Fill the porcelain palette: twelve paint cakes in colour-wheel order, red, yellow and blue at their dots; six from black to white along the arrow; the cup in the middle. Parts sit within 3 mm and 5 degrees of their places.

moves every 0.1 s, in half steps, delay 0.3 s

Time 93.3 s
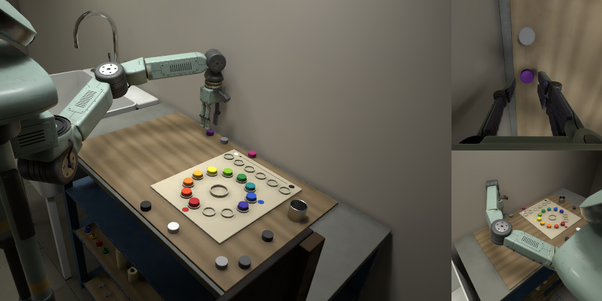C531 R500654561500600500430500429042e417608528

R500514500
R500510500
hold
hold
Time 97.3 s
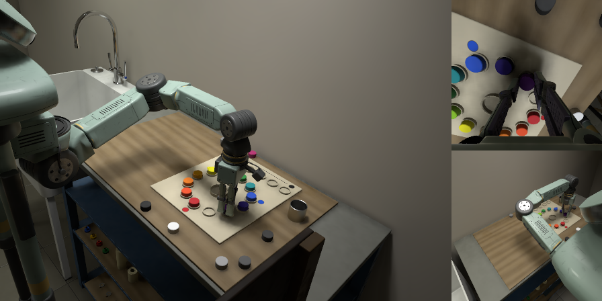C531 R519658442500600500459500409028e456606507

hold
R500500500500500500510
hold
hold
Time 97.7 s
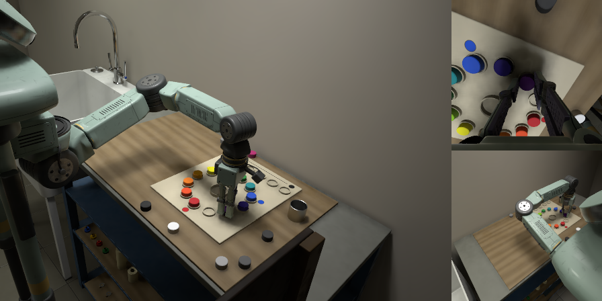C531 R519659442500600500459500409028e456606507

hold
hold
hold
R500474500
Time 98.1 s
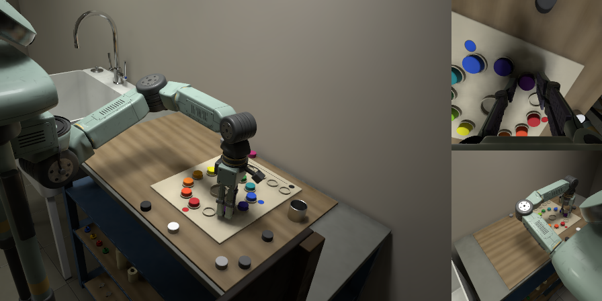C531 R519659442500600500459500409038e456607507

R501452508
R509458539502504498500
R518476576504508497504
R524490597504510497500
R525498601502512498500
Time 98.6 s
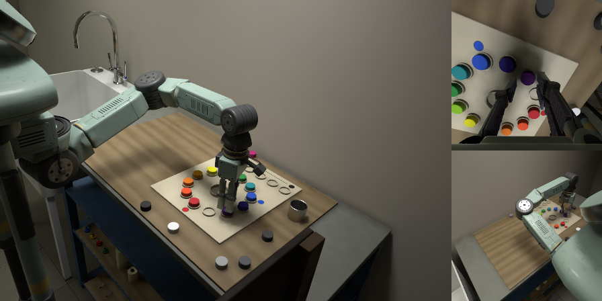C531 R519652444500600500458500409038e455604507

R526500603504512497500
R526500607504512497500
R526500603504512497500
R526502603506512497500
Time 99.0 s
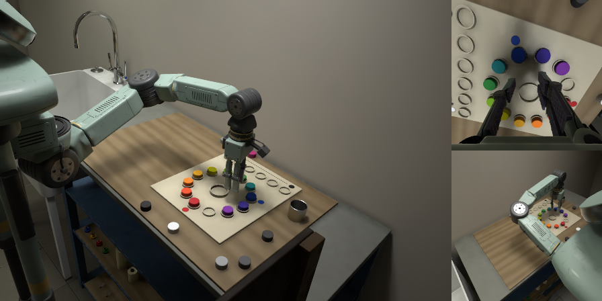C531 R524650465502600502451502413042e449605512

R526502603506512497500
R526500603506512497500
R526500603506512497500
R526502605506512497500
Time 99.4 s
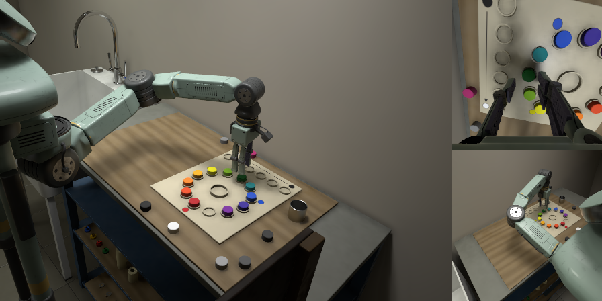C531 R530650488504600504443506418042e445608516

R526506605506512497500
R527512599506512497500
R520516576504512497500
R514516552502510500500
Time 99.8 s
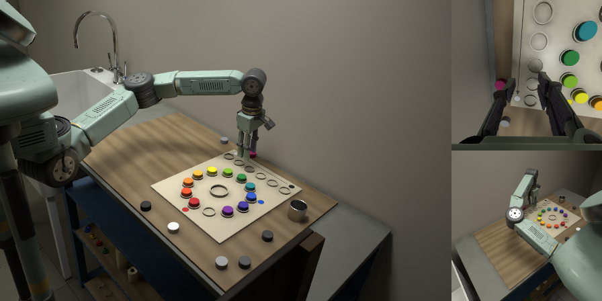C531 R535651511506600506436509423042e444609518

R508508529
hold
R502500498
hold
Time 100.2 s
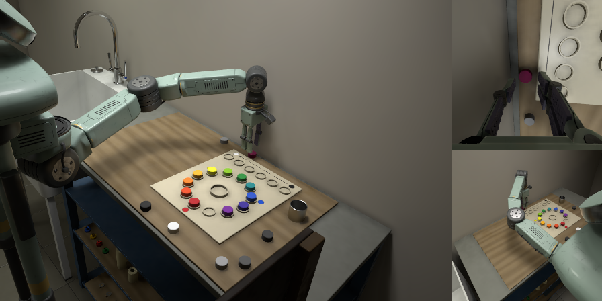C531 R539654526507600507431510429042e446612517

hold
hold
hold
hold
hold
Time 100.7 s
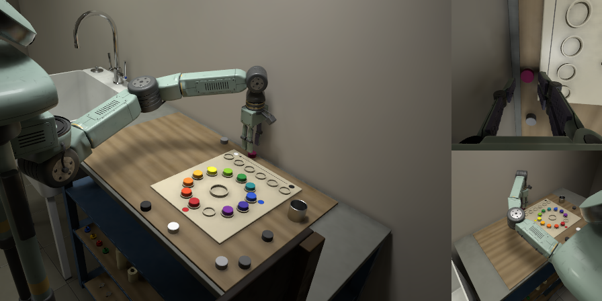C531 R539654526507599508431511429042e446612517

R504516497
R506530497
R506532497
R502524500500500500480
R500514502
R500508502
